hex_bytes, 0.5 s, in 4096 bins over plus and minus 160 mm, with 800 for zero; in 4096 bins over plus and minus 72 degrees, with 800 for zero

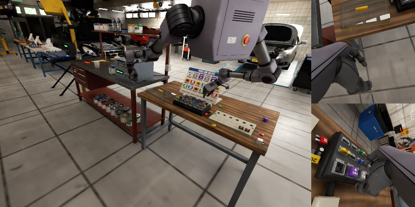R 467 515 1186, -16 92 36, -91 0 -41, 19, tips 14 23 124, 23 70 125, 5 44 72, -11 41 64, -27 38 58. L -177 413 1187, -11 82 -57, -36 -56 -74, 24, tips 15 -20 124, 23 -73 125, 5 -44 74, -11 -40 66, -27 -38 59. Base. Camera 631, 2 46 89, 100 -4 0

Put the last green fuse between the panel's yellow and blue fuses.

86E5E27DAB93997A7CCD98008008008008008008007FD812800800800800800800800800800800800800C0F800800800800800800800800800800800800800800800800800800
